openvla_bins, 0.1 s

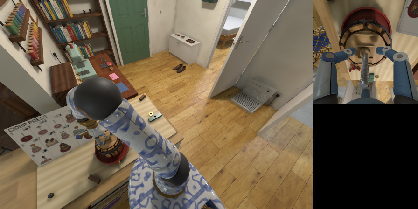R -311 196 709, 7 64 77, -7 -77 64, 55, tips 0 -35 146, 31 18 147, -30 17 146. Base. Camera 856, 0 -66 -75

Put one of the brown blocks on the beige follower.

128 116 114 128 129 131 96 128 128 128 128 128 128 128 128 128 128 128 128
